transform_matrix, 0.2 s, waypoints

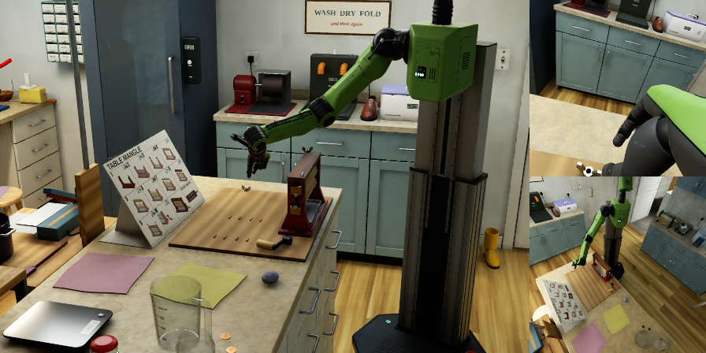R 350 -568 91, 3 -32 -95, -97 -23 4, 12, tips 15 28 124, 15 66 125, 6 44 75, -10 40 66. Base. Camera 2053 931 889, -72 -61 -34, -64 77 -1
matrix: 0.230 -0.973 0.032 0.350 -0.919 -0.227 -0.323 -0.568 0.321 0.045 -0.946 0.091; gripper: 0.012; thumb: 0.015 0.028 0.124; index: 0.015 0.066 0.125; middle: 0.006 0.044 0.075; ring: -0.010 0.040 0.066
base: 0.000 0.000 0.000

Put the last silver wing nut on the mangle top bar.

matrix: 0.231 -0.972 0.030 0.351 -0.917 -0.228 -0.326 -0.568 0.324 0.048 -0.945 0.072
